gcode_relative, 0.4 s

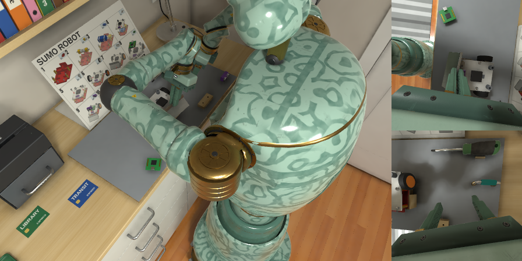R 426 -235 93, 32 9 -94, 27 -96 -1, 70. L 383 -29 126, 2 36 -93, 99 -11 -2, 4. Base. Camera -42 491 897, 31 -49 -82, -84 -55 1

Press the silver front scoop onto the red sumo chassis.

T2 G91 G1 X-10.8 Y-9.5 Z-25.8 A0.1 B-0.1 C5.6 S0.0
